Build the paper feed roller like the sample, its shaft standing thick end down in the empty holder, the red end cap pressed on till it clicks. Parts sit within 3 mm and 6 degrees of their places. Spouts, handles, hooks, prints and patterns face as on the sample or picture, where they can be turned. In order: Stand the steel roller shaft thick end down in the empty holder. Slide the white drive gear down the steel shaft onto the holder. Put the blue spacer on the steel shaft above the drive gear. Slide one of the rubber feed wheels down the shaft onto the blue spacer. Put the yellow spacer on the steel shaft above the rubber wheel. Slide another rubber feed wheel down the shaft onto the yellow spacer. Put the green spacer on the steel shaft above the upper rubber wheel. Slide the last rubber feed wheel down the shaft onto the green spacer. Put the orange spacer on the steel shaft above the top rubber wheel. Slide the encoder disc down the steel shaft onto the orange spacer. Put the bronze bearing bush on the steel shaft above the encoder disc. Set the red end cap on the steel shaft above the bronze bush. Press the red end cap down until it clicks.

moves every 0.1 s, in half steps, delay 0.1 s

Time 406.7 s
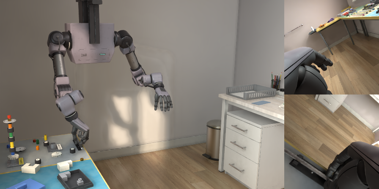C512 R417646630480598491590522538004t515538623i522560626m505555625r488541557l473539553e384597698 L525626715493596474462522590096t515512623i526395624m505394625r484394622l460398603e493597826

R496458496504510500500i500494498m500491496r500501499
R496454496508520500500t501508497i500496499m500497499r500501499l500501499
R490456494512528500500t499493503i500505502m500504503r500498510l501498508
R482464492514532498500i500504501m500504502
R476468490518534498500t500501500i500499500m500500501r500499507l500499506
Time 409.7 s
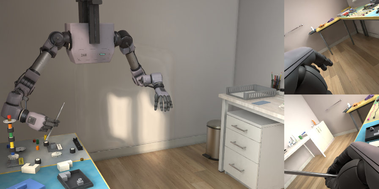C512 R391617622573535558561504421000t515545622i521553625m505549624r488543556l472540551e329586693 L525626715493596474462522590096t515512623i526395624m505394625r484394622l460398603e493597826

R480504498514522474500
R480504498514522472500
R480506498512522474500
R480506498512520476500
R486504498508514480500
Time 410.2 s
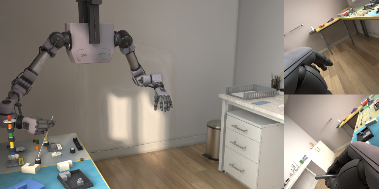C512 R387617621589509544545501410000t515545622i521553625m505549624r488543556l472540551e325586697 L525626715493596474462522590096t515512623i526395624m505394625r484394622l460398603e493597826

R490504500506510486500
hold
hold
R500500498500500500500
hold
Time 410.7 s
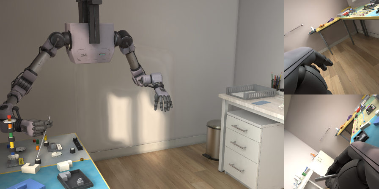C512 R385617621592500539539501408000t515544622i521553625m505549624r488543556l472540551e324587698 L525626715493596474462522590096t515512623i526395624m505394625r484394622l460398603e493597826

hold
R502502502498498504500
R502504504496494508500
R504506506492488516500
R506506508490484522500
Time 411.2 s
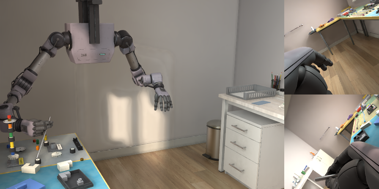C512 R385618621591503541541500409000t515545622i521553625m505549624r488543556l472540551e324587698 L525626715493596474462522590096t515512623i526395624m505394625r484394622l460398603e493597826

R508508508486480526500
R506512510484480528500
R508512510482478528500t501509497i500495498m500495498
R508512510482480528500t501507498m500496499
R508512508482480526500
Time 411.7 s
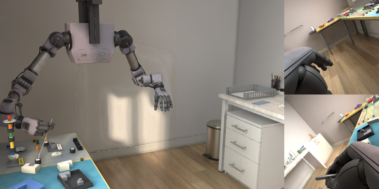C512 R387622624578532554557500418000t515544622i521553625m505549624r488543556l472540551e326586695 L525626715493596474462522590096t515512623i526395624m505394625r484394622l460398603e493597826

R506514510480480524500t501503499i500498499m500499499
R506512510480480524500i500497499m500498499
R508512510478478524500
R508512508478478524500
R508514508476480522500t501505499
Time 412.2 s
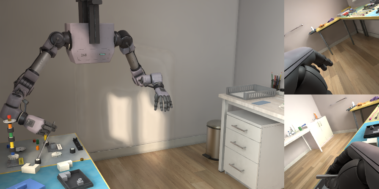C512 R387626627559555558570500429000t515544623i521554625m505549625r488543556l472540551e329587694 L525626715493596474462522590096t515512623i526395624m505394625r484394622l460398603e493597826

R508516508476480520500
R506516510476480520500
R506514508474480518500
R506514508474480518500
R506516508474478518500
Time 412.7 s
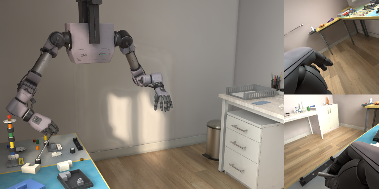C512 R388631629536577552582500443000t515544623i521554625m505549625r488543556l472540551e333590695 L525626715493596474462522590096t515512623i526395624m505394625r484394622l460398603e493597826

R508516508472478516500
R508516506472480514500
R506514506472480514500
R504514506472480512500
R506514506474482510500
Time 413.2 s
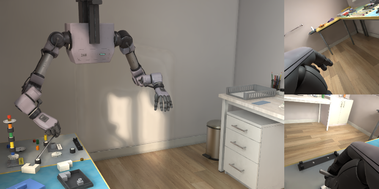C512 R389635630516592535591500459000t515544623i521554625m505549625r488543556l472540551e338594698 L525626715493596474462522590096t515512623i526395624m505394625r484394622l460398603e493597826

R504512504480486508500
R502506502486492506500
R500502500494496502500
hold
R500500500
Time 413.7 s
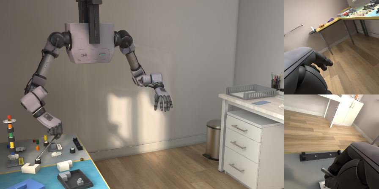C512 R390638630507597521595500469000t515544623i521554625m505549625r488543556l472540551e340597702 L525626715493596474462522590096t515512623i526395624m505394625r484394622l460398603e493597826

hold
hold
R500502500498498500500
R500504502498496500500
R500506504498496500500
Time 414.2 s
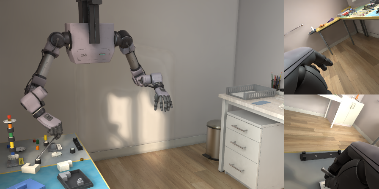C512 R390638630507598521596500471000t515544623i521554625m505549625r488543556l472540551e340597702 L525626715493596474462522590096t515512623i526395624m505394625r484394622l460398603e493597826

R500508504498496502500r500500501l500500501
R500508502498494502500t500501499i500499499m500501499r500499503l500499502
Rt500494500i500504499m500507500r500497506l500499504
R500502500t500489501i501508500m500511501r500498508l500499504
Rt500489501i501507500m500510501r500498507l500499505
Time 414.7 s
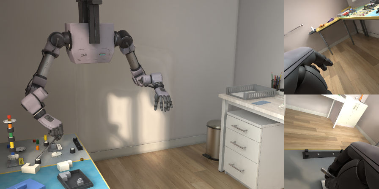C512 R390640631505598520597500474000t515541623i521556625m505554625r489541561l473539554e341597702 L525626715493596474462522590096t515512623i526395624m505394625r484394622l460398603e493597826

Rr500500504l500499504
Rl500499503
Rl500499502
hold
R500498498
R498496490
R494492480
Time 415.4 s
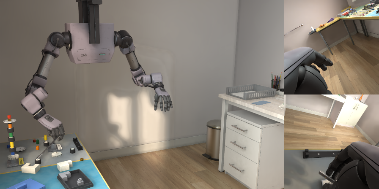C512 R390640631505598520597500474014t515532624i522562625m505562625r489540566l473537560e341597701 L525626715493596474462522590096t515512623i526395624m505394625r484394622l460398603e493597826

R492494470
R490498462
R488502460498500500500
R488504460
R488506460
